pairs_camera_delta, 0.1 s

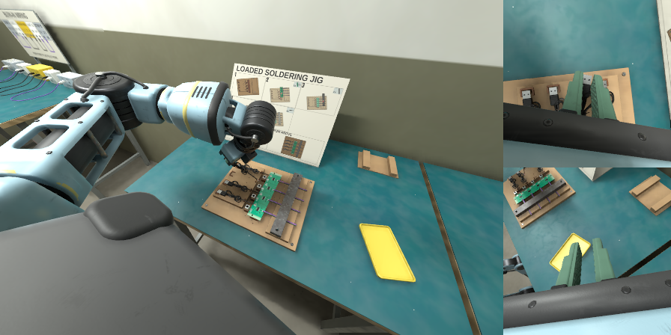R 441 61 262, -48 3 88, 78 -45 44, 17. L -64 -25 540, -38 33 86, 69 -51 51, 13. Base. Head 36 45. Camera 445, 0 -70 -71

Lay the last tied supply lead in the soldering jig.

R: position x=+0 y=-2 z=-2 rotation rx=+0.2 ry=+0.0 rz=-0.1 | L: position x=+4 y=+5 z=-4 rotation rx=+0.1 ry=-6.5 rz=-6.6 grip=-13 | base forward=+0 left=+0 turn_left=+0.0
